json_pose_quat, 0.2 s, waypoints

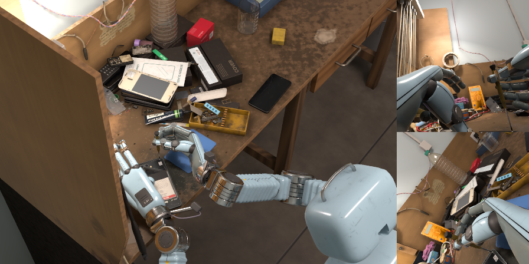R 777 0 859, 81 59 0, 57 -78 -26, 5, tips 18 76 127, 24 94 125, 7 100 128, -11 108 123, -28 111 106. L 790 80 822, 59 -55 -59, -73 -6 -68, 108, tips 15 -30 126, 25 -155 128, 6 -155 127, -9 -63 72, -21 -61 62. Camera 79 683 2145, 39 -47 -79, -77 -64 0
{"right": {"position": [0.777, 0.000, 0.859], "rotation": [0.304, -0.694, -0.128, -0.640], "gripper": 0.005, "thumb": [0.018, 0.076, 0.127], "index": [0.024, 0.094, 0.125], "middle": [0.007, 0.100, 0.128], "ring": [-0.011, 0.108, 0.123], "little": [-0.028, 0.111, 0.106]}, "left": {"position": [0.790, 0.080, 0.822], "rotation": [0.057, -0.574, 0.684, -0.447], "gripper": 0.108, "thumb": [0.015, -0.030, 0.126], "index": [0.025, -0.155, 0.128], "middle": [0.006, -0.155, 0.127], "ring": [-0.009, -0.063, 0.072], "little": [-0.021, -0.061, 0.062]}}

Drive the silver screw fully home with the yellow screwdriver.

{"right": {"position": [0.778, -0.001, 0.856], "rotation": [0.303, -0.695, -0.127, -0.639], "gripper": 0.000, "thumb": [0.019, 0.083, 0.125], "index": [0.023, 0.086, 0.121], "middle": [0.008, 0.100, 0.127]}, "left": {"position": [0.791, 0.080, 0.821], "rotation": [0.058, -0.573, 0.684, -0.447], "thumb": [0.014, -0.029, 0.126], "ring": [-0.010, -0.063, 0.071], "little": [-0.020, -0.061, 0.062]}}
